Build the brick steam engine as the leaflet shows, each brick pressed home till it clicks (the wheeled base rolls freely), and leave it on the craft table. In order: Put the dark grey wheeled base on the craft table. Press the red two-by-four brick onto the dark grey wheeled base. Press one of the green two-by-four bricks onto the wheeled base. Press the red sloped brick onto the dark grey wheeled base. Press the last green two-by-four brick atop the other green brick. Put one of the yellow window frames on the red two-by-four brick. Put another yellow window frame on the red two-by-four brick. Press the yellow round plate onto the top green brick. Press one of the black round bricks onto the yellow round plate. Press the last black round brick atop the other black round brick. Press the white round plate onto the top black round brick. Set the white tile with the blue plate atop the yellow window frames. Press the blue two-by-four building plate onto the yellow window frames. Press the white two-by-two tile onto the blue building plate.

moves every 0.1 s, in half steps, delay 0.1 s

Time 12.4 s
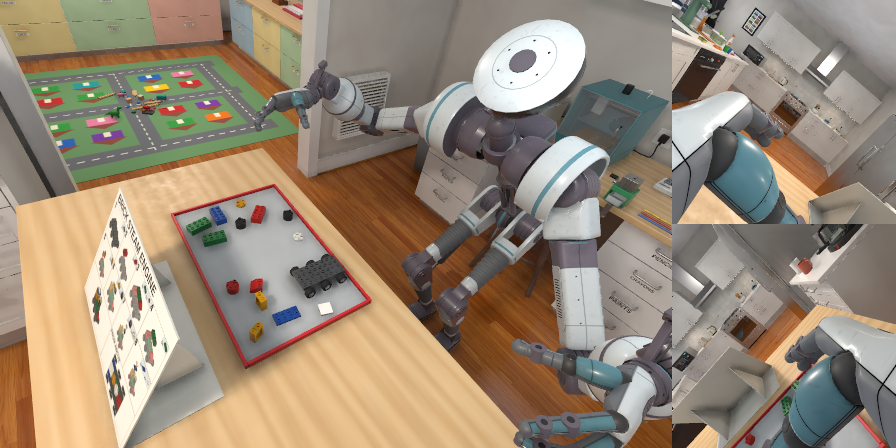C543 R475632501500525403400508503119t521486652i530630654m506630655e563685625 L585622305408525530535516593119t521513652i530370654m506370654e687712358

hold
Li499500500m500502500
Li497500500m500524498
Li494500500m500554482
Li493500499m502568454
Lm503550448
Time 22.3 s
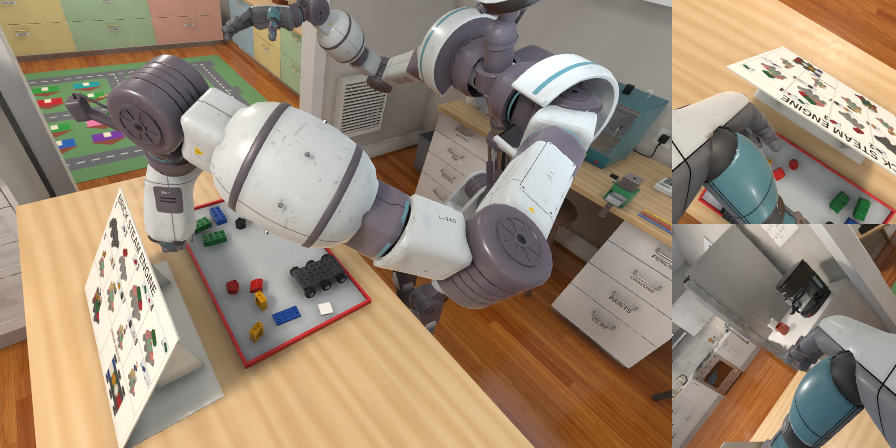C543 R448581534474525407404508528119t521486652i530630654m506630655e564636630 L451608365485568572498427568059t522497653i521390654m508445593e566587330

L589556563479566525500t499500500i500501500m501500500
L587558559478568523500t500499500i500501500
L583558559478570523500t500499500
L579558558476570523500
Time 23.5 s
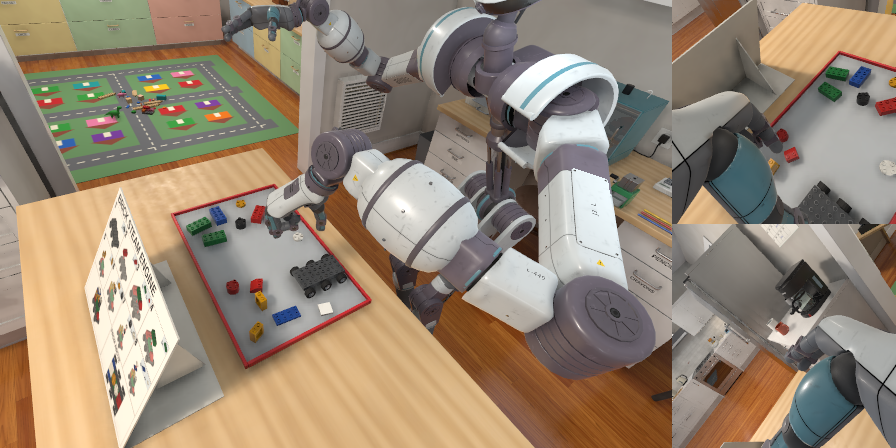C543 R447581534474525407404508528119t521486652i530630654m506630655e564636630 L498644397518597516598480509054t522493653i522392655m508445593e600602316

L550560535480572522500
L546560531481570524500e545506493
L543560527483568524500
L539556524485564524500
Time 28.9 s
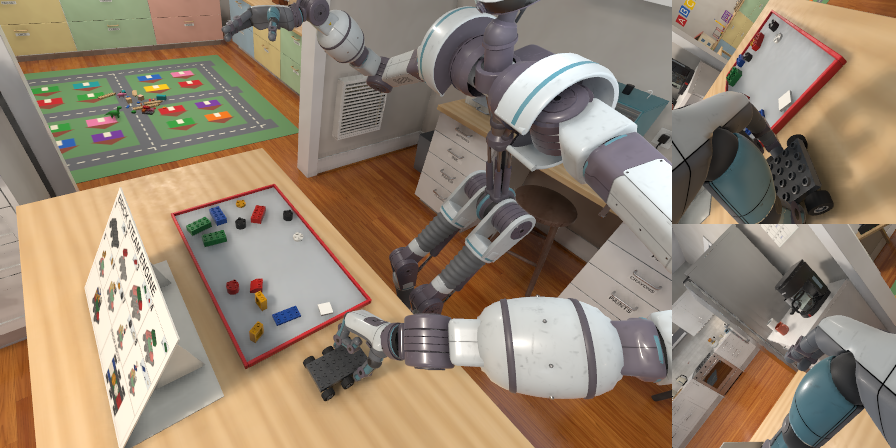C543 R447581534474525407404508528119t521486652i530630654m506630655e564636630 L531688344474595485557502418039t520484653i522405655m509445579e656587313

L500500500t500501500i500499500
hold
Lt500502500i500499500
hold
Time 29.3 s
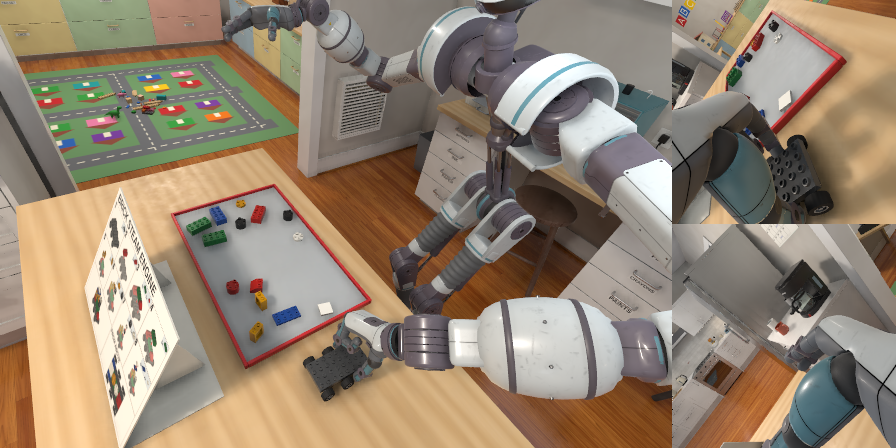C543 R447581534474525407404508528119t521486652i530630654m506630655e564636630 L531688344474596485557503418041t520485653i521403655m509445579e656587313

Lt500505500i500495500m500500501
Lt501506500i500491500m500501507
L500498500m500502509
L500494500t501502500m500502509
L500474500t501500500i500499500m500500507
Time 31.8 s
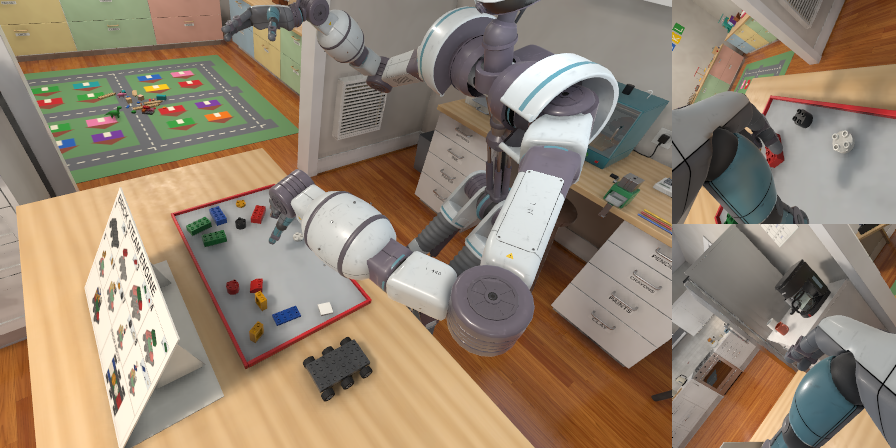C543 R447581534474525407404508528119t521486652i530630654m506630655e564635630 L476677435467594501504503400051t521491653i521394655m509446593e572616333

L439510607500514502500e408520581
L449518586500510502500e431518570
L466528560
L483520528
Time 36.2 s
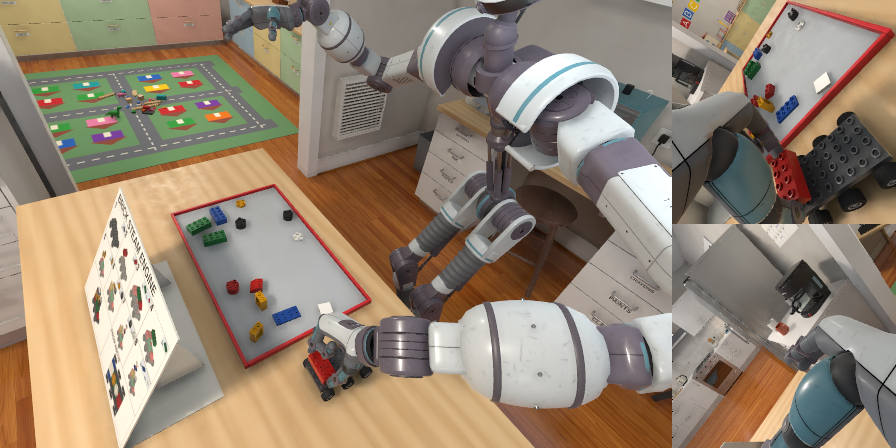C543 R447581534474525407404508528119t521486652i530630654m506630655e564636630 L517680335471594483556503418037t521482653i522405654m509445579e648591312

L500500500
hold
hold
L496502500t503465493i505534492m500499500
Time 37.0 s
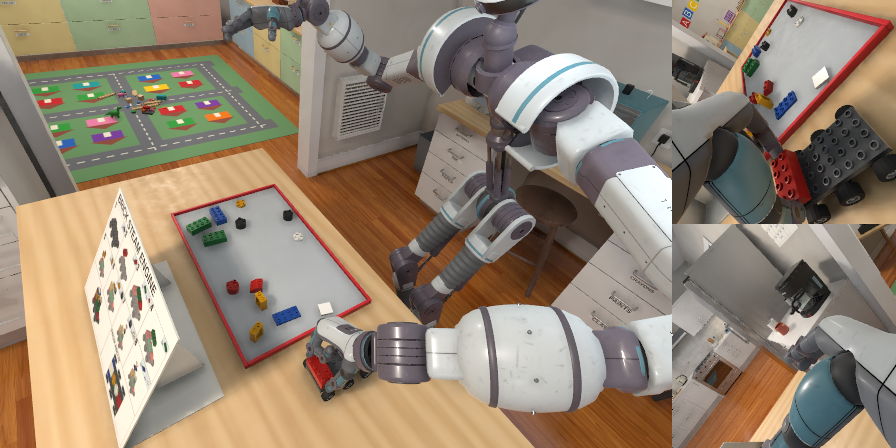C543 R447581534474525407404508528119t521486652i530630654m506630655e564636630 L515681334471594483556503418037t521482653i521405654m509444579e648592312

L500506500e496494498
hold
L498504500
L498506500
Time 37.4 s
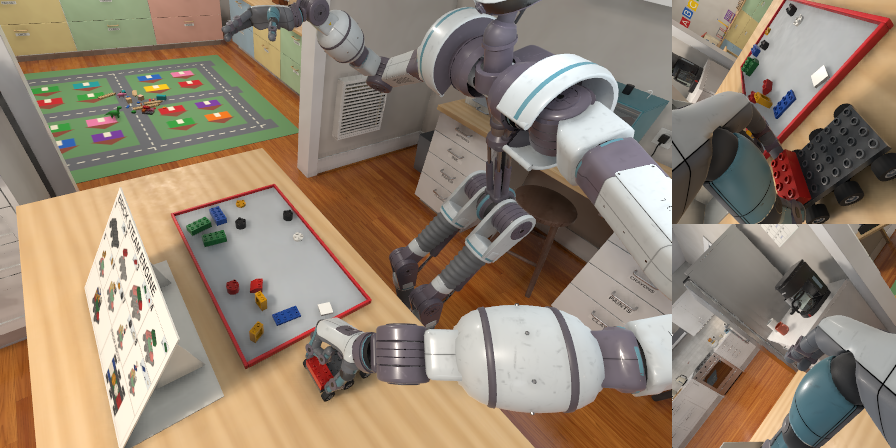C543 R447581534474525407404508528119t521486652i530630654m506630655e564636630 L515682334471594483557503418037t521482653i521405654m509444579e647591312

L500508500
L500512500
L500516500
L500520500
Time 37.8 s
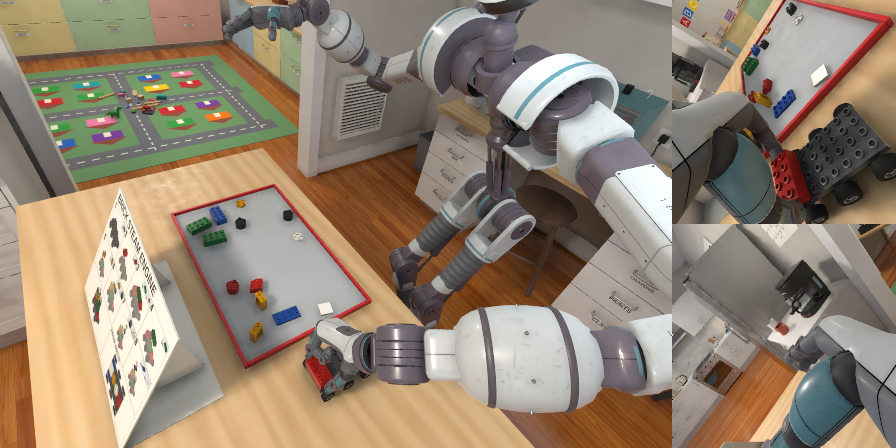C543 R448581534474525407404508528119t521486652i530630654m506630655e564636630 L515682334470594483557503418037t521482653i521405654m509444579e647591312

L500522500502500500500
hold
hold
hold
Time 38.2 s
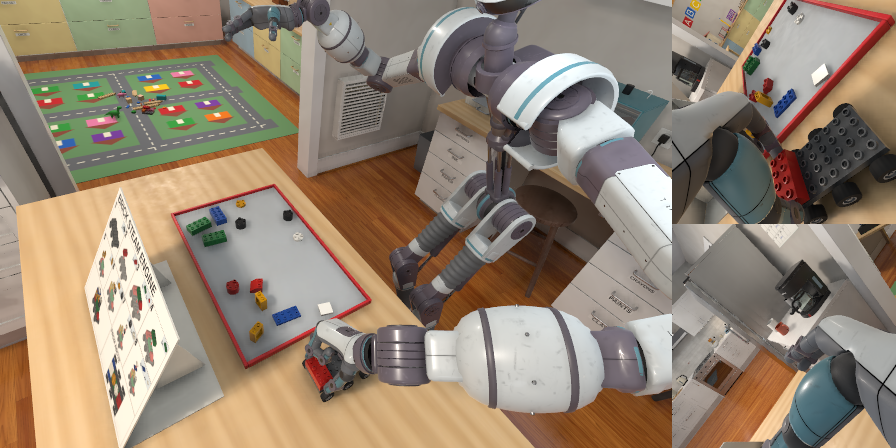C543 R448581534474525407404508528119t521486652i530630654m506630655e564636630 L515683334470594483557503418037t520482653i521405654m509444579e647592312

hold
hold
hold
L500514500
L500508500t504466493i505533492
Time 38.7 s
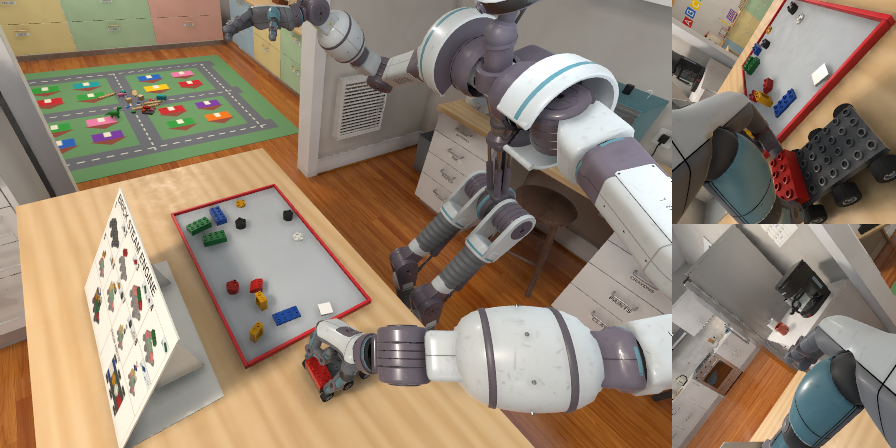C543 R448581534474525407404508528119t521486652i530630654m506630655e564636630 L515683334470594483557503418037t519482653i521405654m509444579e647592312

L500502500
L500498500t504468494i505532493
L500492500
L500490500i504531493
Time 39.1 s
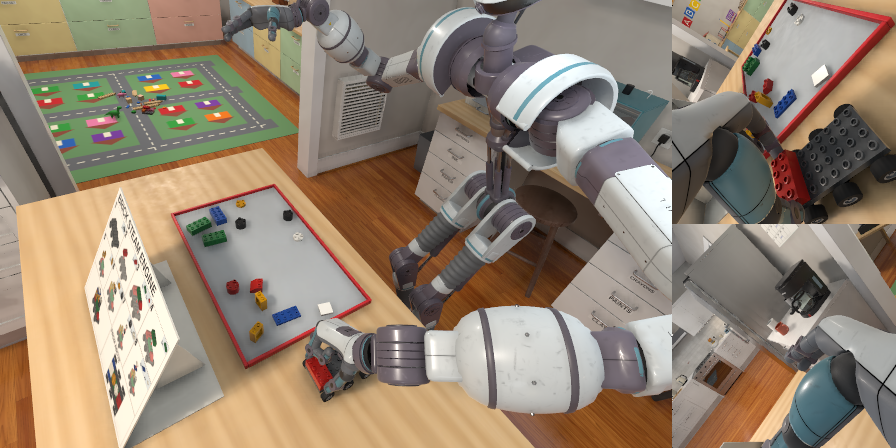C543 R447581534474525407404508528119t521486652i530630654m506630655e564636630 L515682334471594483557503418037t520482653i521405654m509444579e647591312

L500490500
hold
Lt502469494i504530493
hold
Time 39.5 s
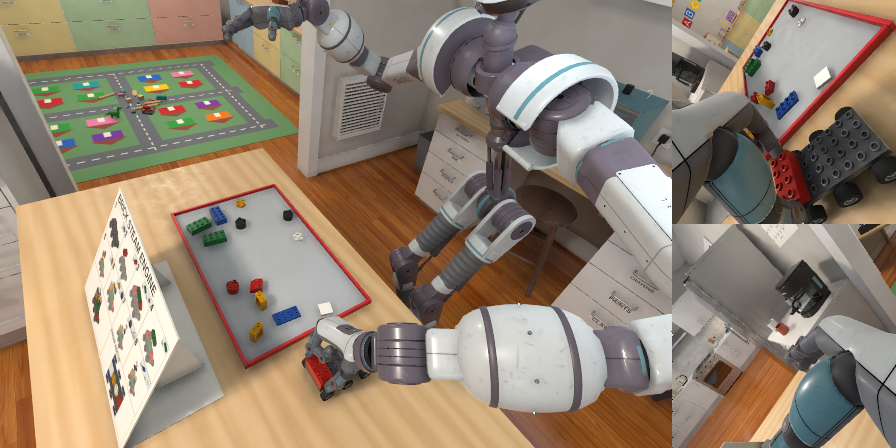C543 R447581534474525407404508528119t521486652i530630654m506630655e564636630 L515681334470594483557503418037t521482653i521405654m509444579e647591312

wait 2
L500506502t502465493i505534492
L500512502t502464492i505535491
L500518500
L502520500
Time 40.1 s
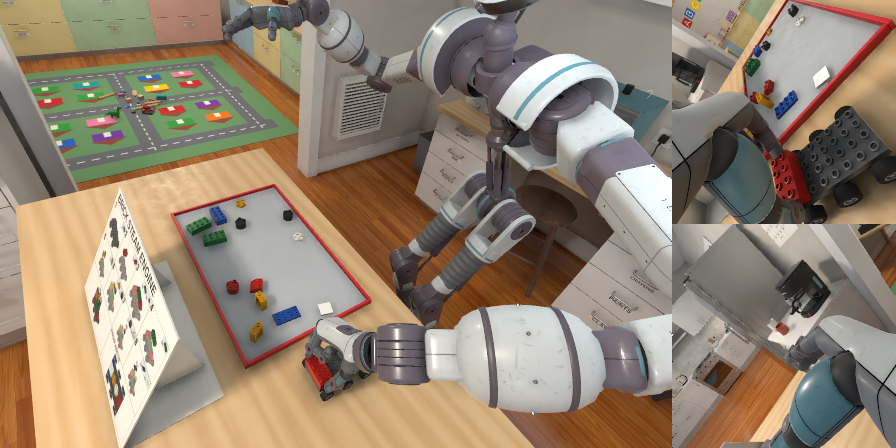C543 R447581534474525407404508528119t521486652i530630654m506630655e564636630 L515682334470594483557503418037t520482653i521405654m509444579e647591312

L502526500
L502534502
L502534500t505464492
hold
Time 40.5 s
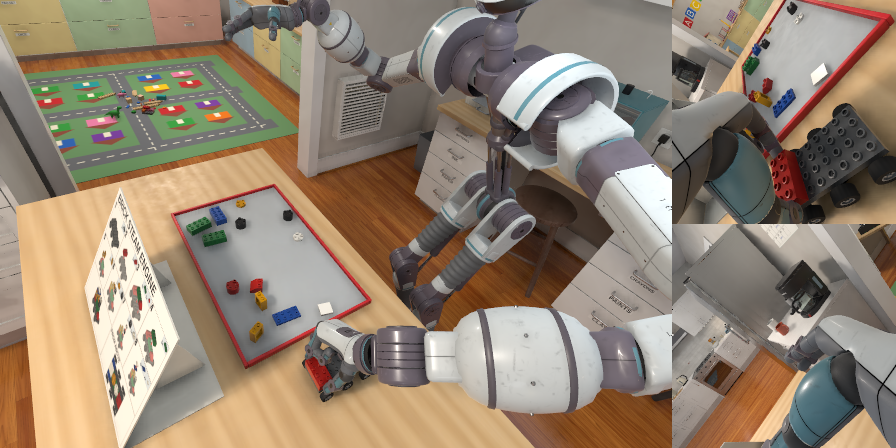C543 R448581534474525407404508528119t521486652i530630654m506630655e564636630 L515684334470594483557504418037t518482653i521405654m509444579e647592312

hold
hold
hold
hold
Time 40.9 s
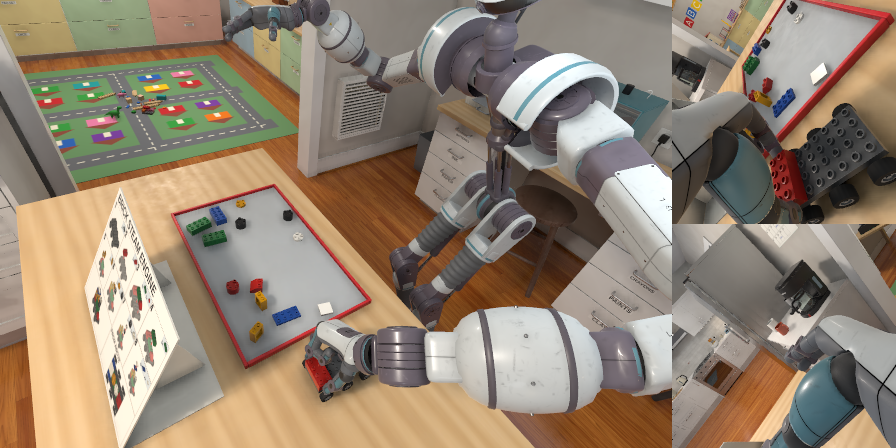C543 R448581534474525407404508528119t521486652i530630654m506630655e564636630 L515684334469594483557504418037t517482653i521405654m509444579e647592312

L500512500t503481498i502518498
L500500500t501500500i500501500
L500498498t500501500i500499500
L500498498
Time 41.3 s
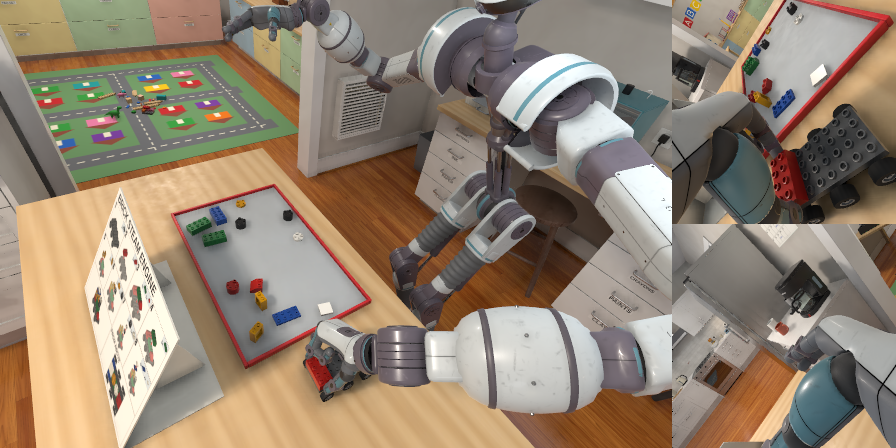C543 R447582534474525407404508528119t521486652i530630654m506630655e564636630 L516683334470594483557504418038t518482653i521404655m509444579e647592312

L500498500t499500500i501500500
Lt499501500i501500500
Lt500505500i500496500m500500501
Lt502508500i500492500m500501506
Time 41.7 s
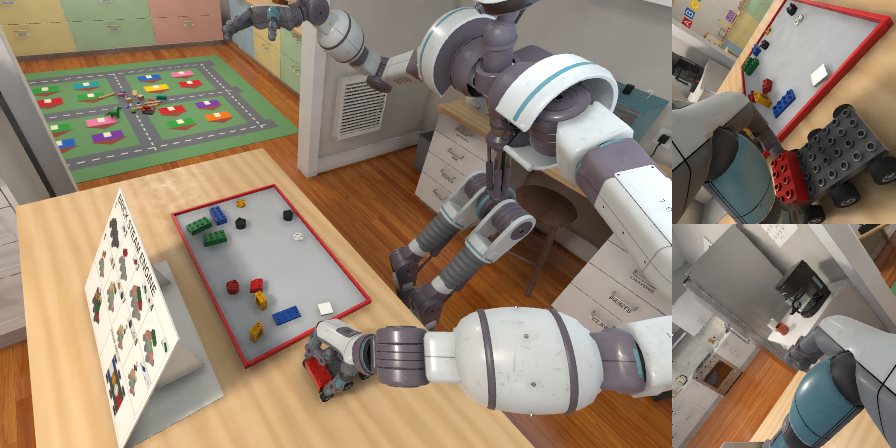C543 R447581534474525407404508528119t521486652i530630654m506630655e564636630 L515683334470594483557503418041t517484653i522402654m509444579e647592312

L500500500t503507500i500491500m500502509
L500494500t503503500i500495500m500502509
L500474500m500500507
L495454507t502496500i500502500m500499506
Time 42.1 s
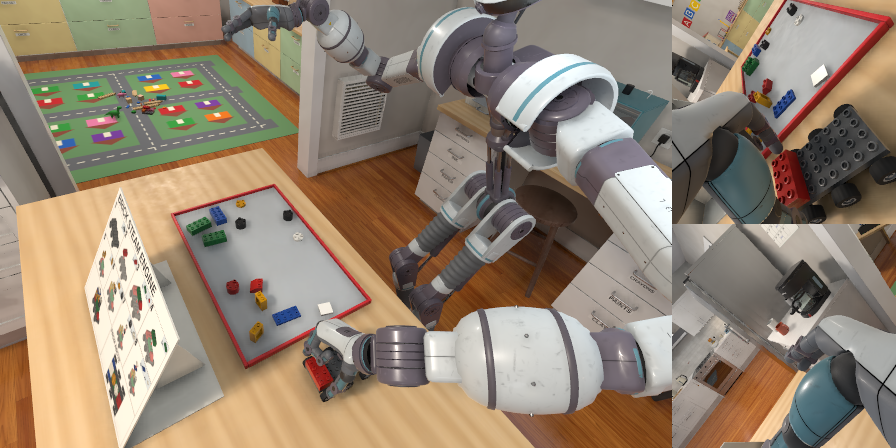C543 R447581534474525407404508528119t521486652i530630654m506630655e564636630 L515683334471594483557503418051t520491653i522394655m509446586e647592312

L470454538t501493500i500506500
L444470573500502500500t501490500i500509500m500500502
L422486597t500489500i500511500e421530497
L413494602t500489500i501511500
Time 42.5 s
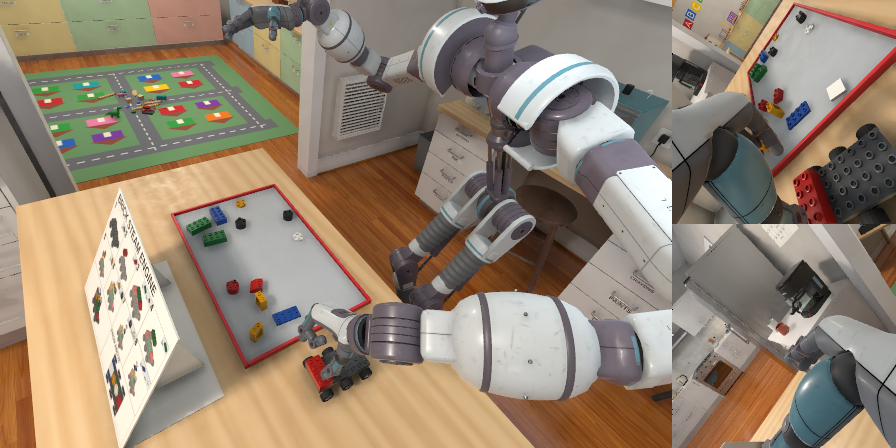C543 R448581534474525407404508528119t521486652i530630654m506630655e564636630 L512675339470594483557503418045t521487653i522397655m509445593e644592311

L413498604500502502500t500494500m500500499
L417500606t500502500i499500500m499500500
L417500606500504502500t500501500i500501500m499500500
L415500606t500498500i500501500m500500501e392534520
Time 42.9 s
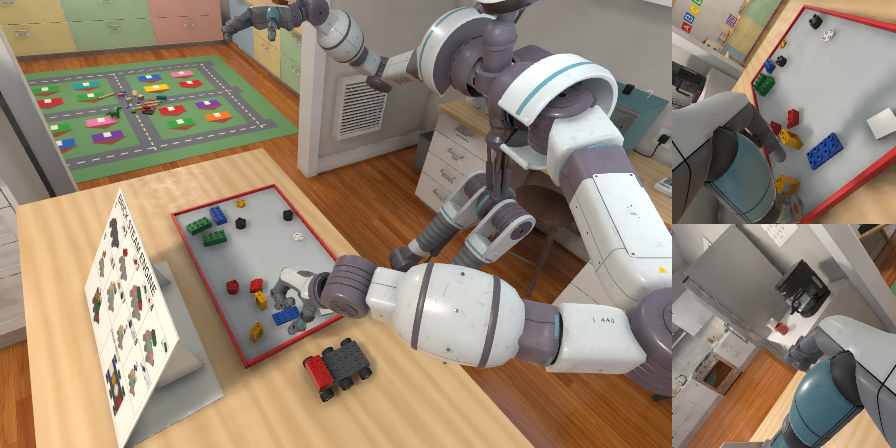C543 R447581534474525407404508528119t521486652i530630654m506630655e563635630 L493674361470594484556503417029t522476653i522408655m509446592e624600312

L415500604500504502500t501487498i502513498m501500498e390530526
L415498604t500499500i500501500m501500500e391528532
L417500606500502502500t500499500i500501500e390532538
L415500606500502502500t499504501i499495501e390530544
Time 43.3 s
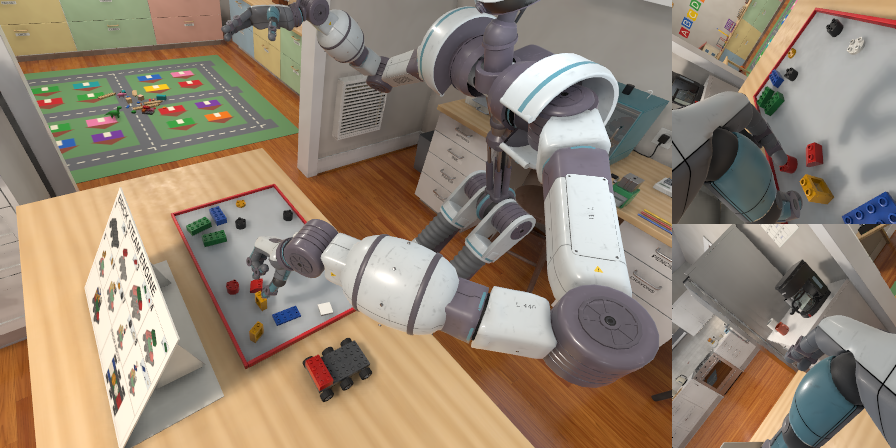C543 R447581534474525407404508528119t521486652i530630654m506630655e564635630 L475674382469594484554504416020t522471652i523415654m509446592e602607317

L417502604500504502500e391532552
L415500604e394526558
L417504604498504502500e396522562
L415506604e397522568
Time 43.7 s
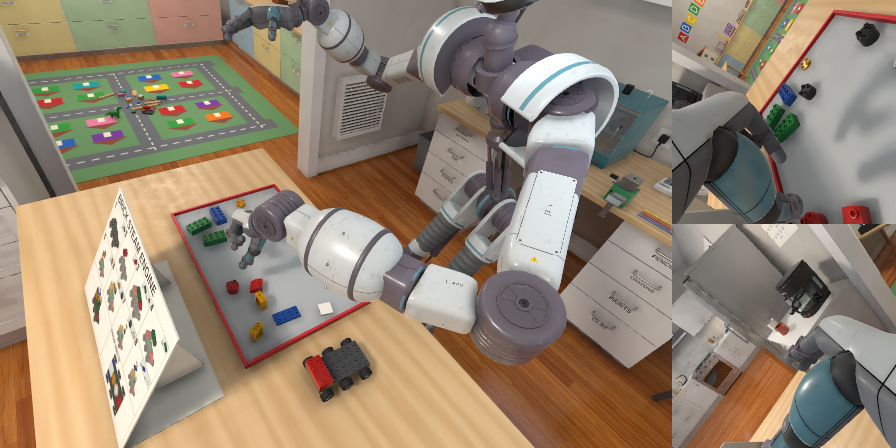C543 R447581534474525407404508528119t521486652i530630654m506630655e564635630 L458674403468594485552504415026t521474653i522410655m509446593e580613327

L417514604500502502500e402524575
L420524599e412526578
L438534577e433524566
L460544553500502502500
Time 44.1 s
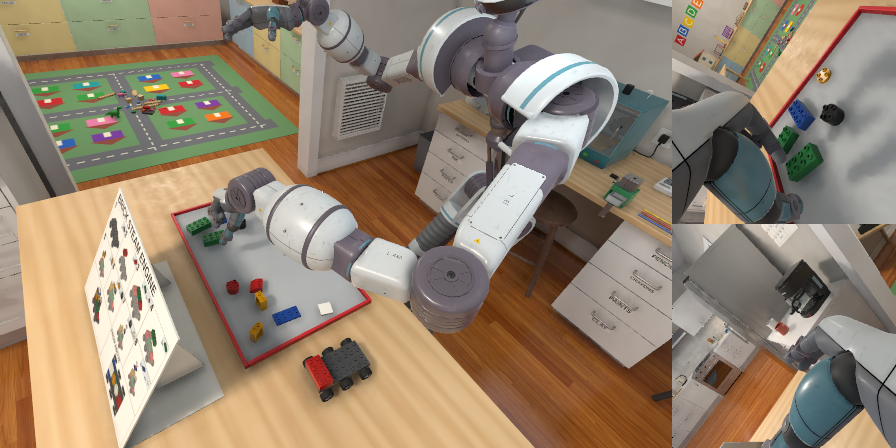C543 R447581534474525407404508528119t521486652i530630654m506630655e564635630 L441676424468593485551504414026t521474653i522410655m509446593e559617342

L480530522
L495510507
L502502498
hold
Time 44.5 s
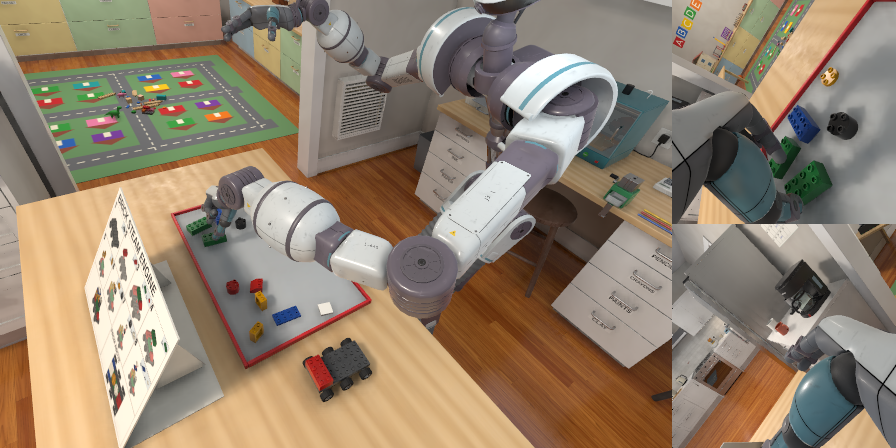C543 R447581534474525407404508528119t521486652i530630654m506630655e564635630 L435682431467593486550504413026t521474653i522410655m509446593e553620349

hold
hold
L500514498500498500500
L500526496t500497500i500501500
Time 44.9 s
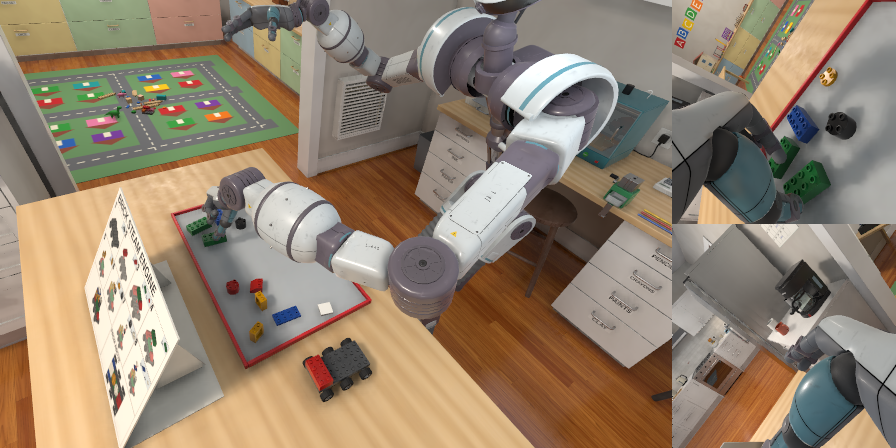C543 R447581534474525407404508528119t521486652i530630654m506630655e564636630 L435682431467593486550504413026t521474653i522410655m509446593e554620349

L500534496t500494500i500505500
L498530498
L498520500t500495500i500505500
L500510500t500496500i501505500
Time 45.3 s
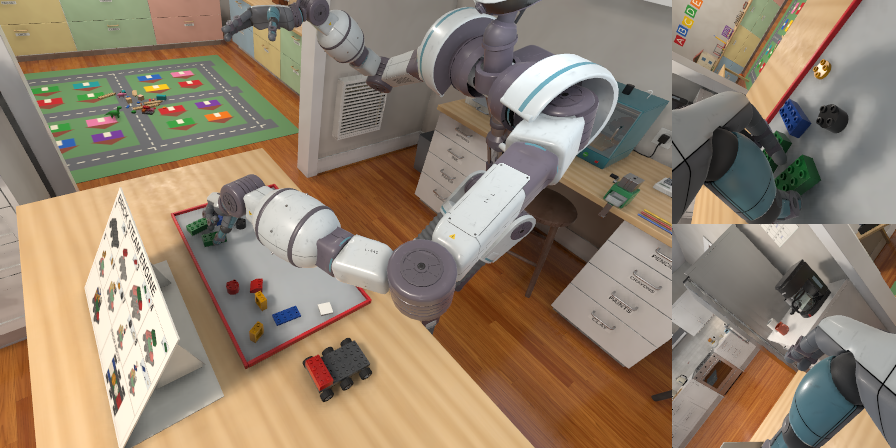C543 R447581534474525407404508528119t521486652i530630654m506630655e564636630 L435688430467593485551505414020t521470653i522414655m509446593e554623350

Lt500496500i501505500
L502502500t500496500i501505500
Lt500498499i500503499
L500498500t501491498i501509498m500500497
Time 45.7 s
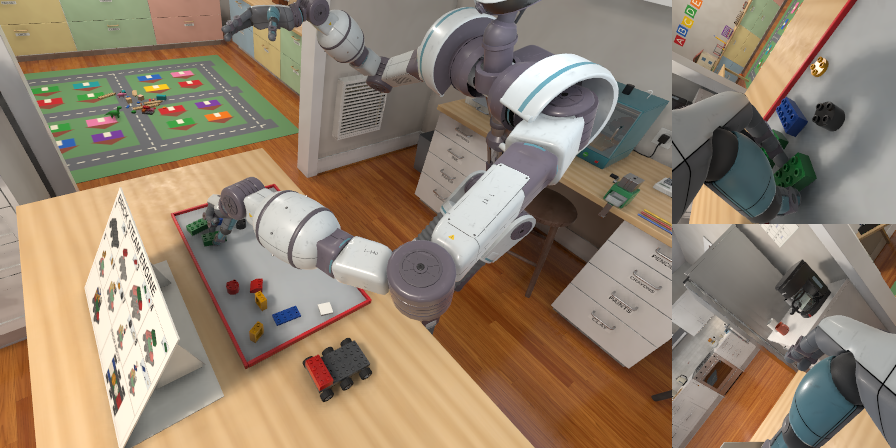C543 R447581534474525407404508528119t521486652i530630654m506630655e564636630 L435689431467593485550505414015t521467653i523418655m509446593e554624350

L502472498t501485496i502515496m500501496
L507442493t502483496i503516496
L527414473t502482495i503517495m500500496e522456459
L549410452500498500500m500500496e542450441
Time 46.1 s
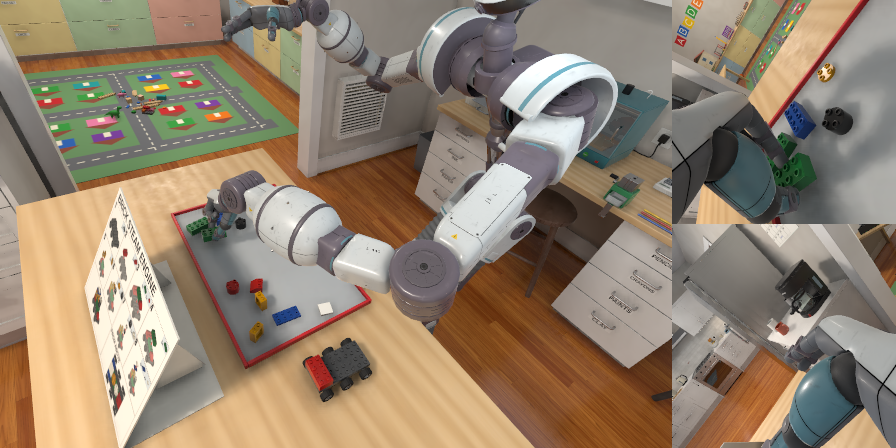C543 R447581534474525407404508528119t521486652i530630654m506630655e564636630 L435684430467593485551504414013t521466653i523419655m509446589e555622349

L568420428i502517495m500500496e566454426
L583442416500498500500t502483496m500500496e584464424
L590462407500498498500e598470423
L590472407500496498500m500500496e605470428
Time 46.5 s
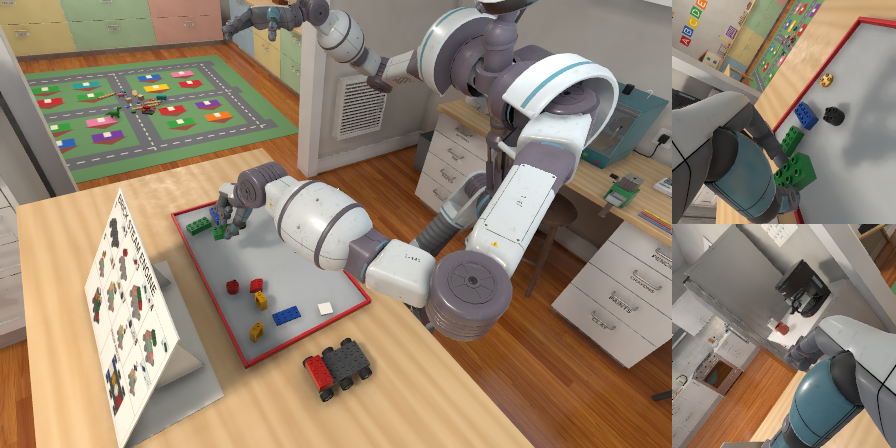C543 R447581534474525407404508528119t521486652i530630654m506630655e564636630 L450667416466593484552505415012t522465653i523419655m509446584e567613335

L592482407e610474436
L592484407m500499497e614472441
L596492405500498498500e619470447
L596498403500496498500e621468452
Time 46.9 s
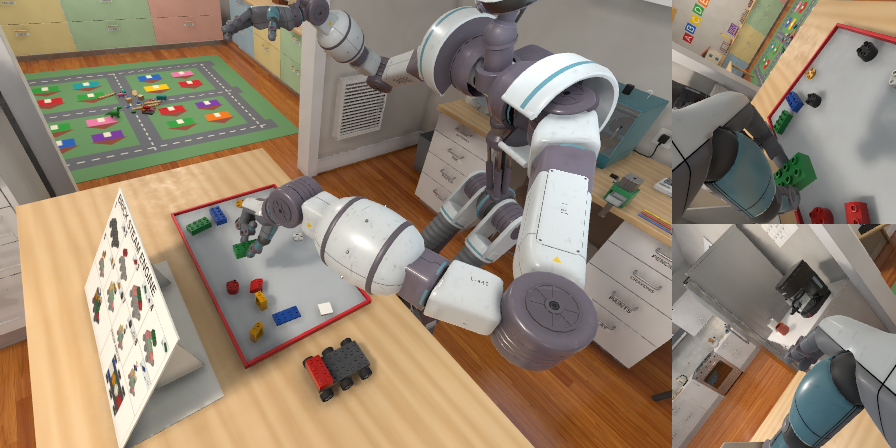C543 R447581534474525407404508528119t521486652i530630654m506630655e564636630 L469663397467593484553504415013t522465653i523419655m509446580e588607322

L594498403m500499499e624466460
L594502405502496498500e627464466
L594504405e624462474
L594508405500496500500e623460482
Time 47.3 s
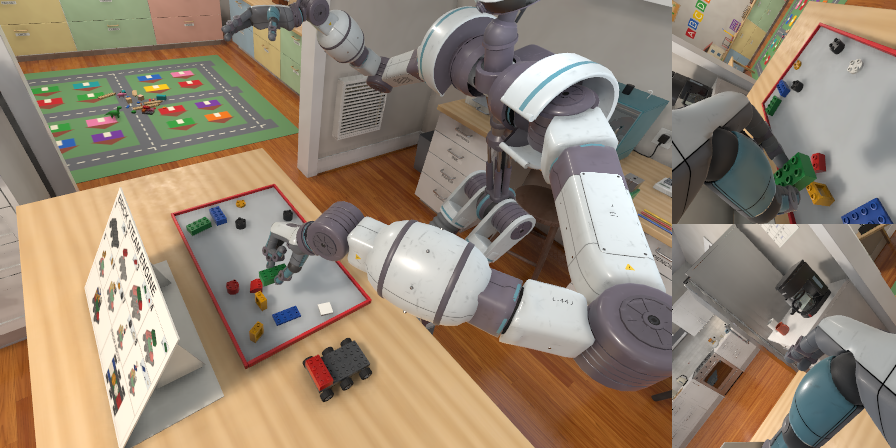C543 R447581534474525407404508528119t521486652i530630654m506630655e564636630 L488663378467593483556505417013t522465653i523419655m509444579e613601314

L592510405e619458489
L594512405500496498500
L592518405
L590524407
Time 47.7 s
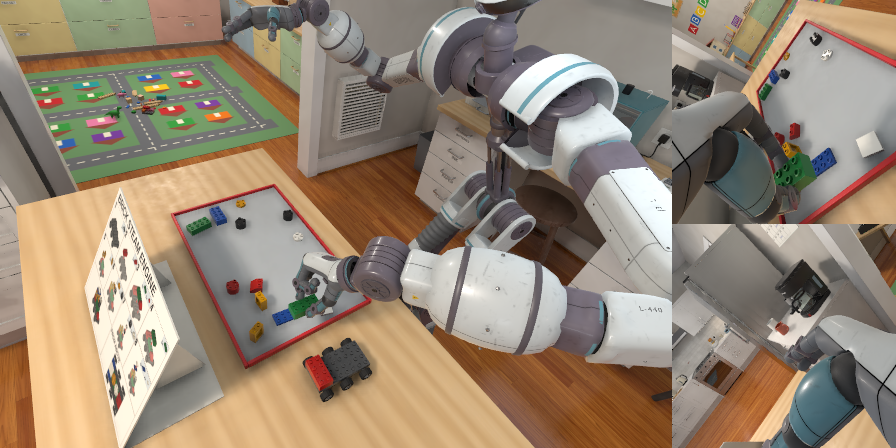C543 R447582534474525407404508528119t521486652i530630654m506630655e564636630 L505665362467593483557505418013t522465653i523419655m509444579e638592311

L587540412500498500500
L578552421
L554560446
L529560471
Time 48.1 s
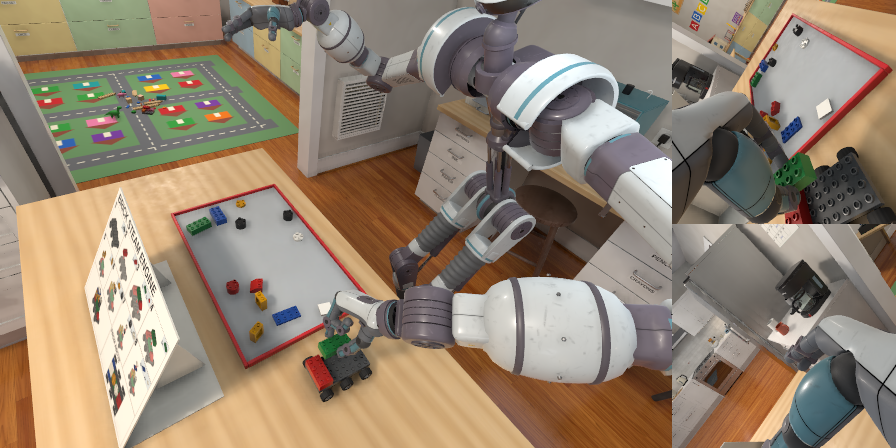C543 R447581534474525407404508528119t521486652i530630654m506630655e564636630 L523671344467593482558505419013t522465653i523419655m509444579e656585313

L509540491
L500516496
hold
hold
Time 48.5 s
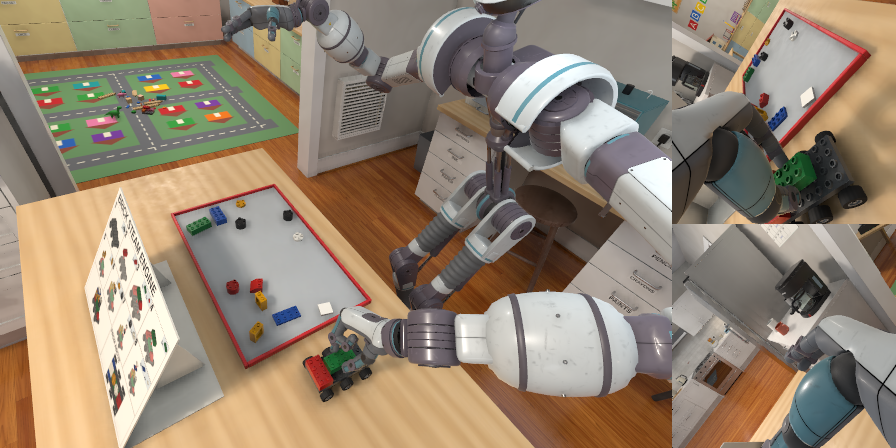C543 R447581534474525407404508528119t521486652i530630654m506630655e564636630 L526680340468593482558505419013t522465653i523419655m509444579e658585313

hold
hold
L498502500500500498500
L496506500498502498500
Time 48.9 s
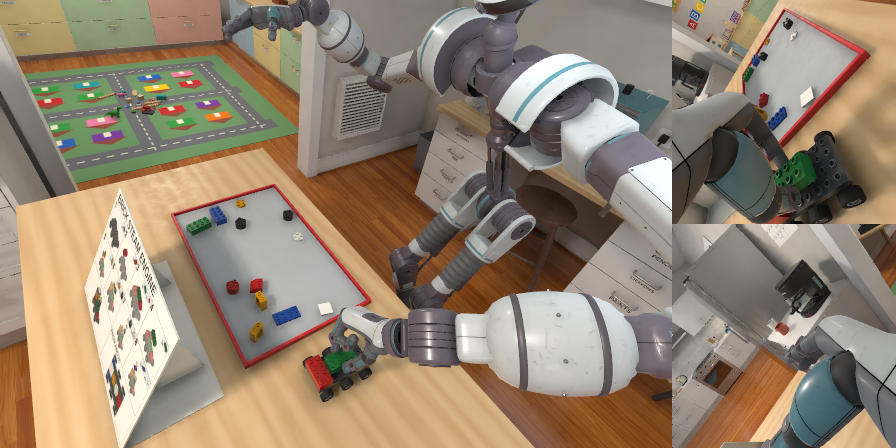C543 R447581534474525407404508528119t521486652i530630654m506630655e564636630 L526680340468593482558505419013t522465653i523419655m509444579e658585313

L496506500
L498506498
L498504498
L498506498
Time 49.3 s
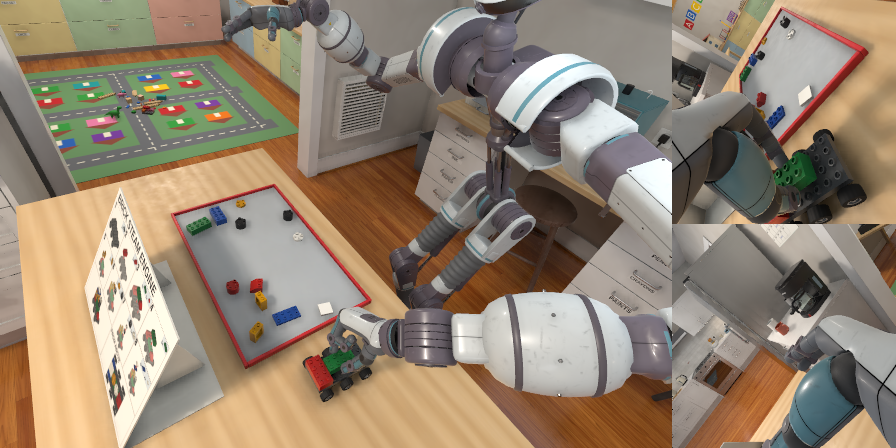C543 R447581534474525407404508528119t521486652i530630654m506630655e564636630 L526681340468593482558503418013t522465653i523419655m509444579e657586313

hold
L498506500
L500508500
L500510500
